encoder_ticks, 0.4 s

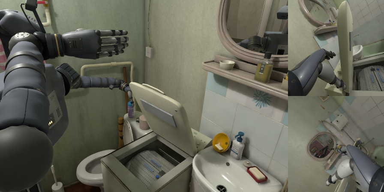R joints 109 32 -48 139 -128 90 -22, 360 12 1596, 36 93 -5, 93 -36 8, 96, tips 15 -12 123, 21 106 124, 4 106 125, -13 107 122, -28 104 102. L joints -44 56 44 72 -31 65 91, 350 604 1076, 52 -37 -77, -75 24 -62, 96, tips 15 12 123, 21 -106 124, 4 -106 126, -13 -107 122, -28 -104 102. Torso joints 870. Camera 555 -589 1688, -13 90 -43, 99 14 0
3291,2413,1507,3631,595,3073,1796,96,15,-12,123,21,106,124,4,106,125,-13,107,122,-28,104,102,1546,2680,2544,2862,1695,2789,3087,96,15,12,123,21,-106,124,4,-106,126,-13,-107,122,-28,-104,102,870

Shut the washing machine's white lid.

3290,2414,1507,3631,595,3072,1795,96,15,-12,123,21,106,124,4,106,125,-13,107,122,-28,104,102,1550,2678,2531,2895,1691,2753,3096,96,15,12,123,21,-106,124,4,-106,125,-13,-107,122,-28,-104,102,870
